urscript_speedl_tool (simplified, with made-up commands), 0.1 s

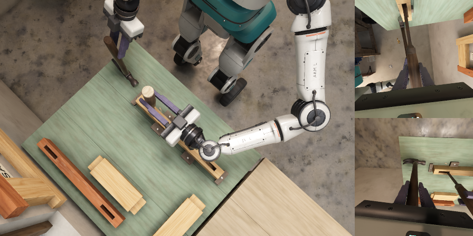R -194 912 424, -29 92 -25, 64 0 -77, 32. L -89 907 262, -73 11 68, -68 -1 -73, 34. Base. Camera 1144, 0 98 21, 100 0 0

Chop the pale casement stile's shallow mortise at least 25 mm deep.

right: speedl(in_tool([0.000, 0.000, 0.000, 0.00, 0.00, 0.00]), a=5)
right: rq_move(123)
left: speedl(in_tool([0.000, 0.000, 0.000, 0.00, 0.00, 0.00]), a=5)
left: rq_move(207)
set_base([0.000, 0.000, 0.00])
